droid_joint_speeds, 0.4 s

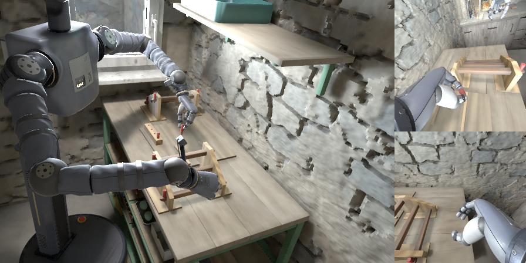R joints 53 41 -52 77 88 -53 10, 631 -157 234, -18 52 -84, 94 33 0, 36, tips 15 21 124, 24 73 125, 7 72 125, -10 40 66, -21 39 60. L joints 32 77 -54 118 75 -37 25, 447 254 198, -11 -33 -94, -95 32 0, 2, tips 15 -35 125, 16 -59 126, 7 -44 67, -10 -41 59, -21 -41 54. Torso joints 820. Base. Camera 731 -940 907, -15 85 -51, 96 24 12

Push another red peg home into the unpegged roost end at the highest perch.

[0.00, 0.00, 0.00, 0.00, 0.00, 0.00, 0.00, 0.62, 0.000, 0.000, 0.000, 0.000, 0.000, 0.000, 0.000, 0.000, 0.000, 0.000, 0.000, 0.000, 0.000, 0.000, 0.000, 0.47, -0.70, 0.09, -0.93, 0.81, -0.72, -1.28, 1.00, 0.000, 0.000, 0.000, 0.000, 0.000, 0.000, 0.000, 0.000, 0.000, 0.000, 0.000, 0.000, 0.000, 0.000, 0.000, 0.000, 0.000, 0.000, 0.000]
